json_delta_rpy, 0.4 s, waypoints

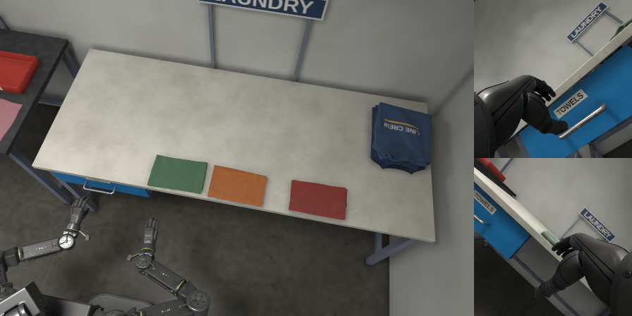R 499 -171 804, 57 10 -82, 80 14 58, 74, tips 12 -4 105, 18 83 106, 3 83 105, -11 83 102, -23 83 88. L 568 183 755, 82 0 -57, -57 0 -82, 50, tips 12 -8 104, 18 -71 105, 3 -71 105, -11 -71 102, -23 -73 92. Base. Camera 103 -617 2467, 45 6 -89, 18 -98 2

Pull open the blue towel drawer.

{"right": {"position": {"x": 0.1, "y": -0.1, "z": -0.9}, "rotation": {"roll": -0.1, "pitch": 0.0, "yaw": 0.0}, "thumb": {"thumb_x": 0.1, "thumb_y": 0.7, "thumb_z": 0.0}, "index": {"index_x": -0.1, "index_y": 0.0, "index_z": 0.0}, "middle": {"middle_x": 0.0, "middle_y": -0.3, "middle_z": 0.0}, "ring": {"ring_x": 0.1, "ring_y": -0.3, "ring_z": 0.0}, "little": {"little_x": 0.0, "little_y": 0.2, "little_z": 0.2}}, "left": {"position": {"x": 33.4, "y": -2.3, "z": -29.1}, "rotation": {"roll": -0.1, "pitch": 0.0, "yaw": 0.0}, "grip": 0.53, "thumb": {"thumb_x": 1.0, "thumb_y": -6.1, "thumb_z": 0.0}, "index": {"index_x": 0.0, "index_y": 4.1, "index_z": 0.0}, "middle": {"middle_x": 0.0, "middle_y": 2.0, "middle_z": 0.0}, "ring": {"ring_x": 0.0, "ring_y": 2.0, "ring_z": 0.0}, "little": {"little_x": 0.0, "little_y": 2.0, "little_z": 0.0}}, "base": {"forward": 0.1, "left": 0.0, "turn_left": 0.0}}
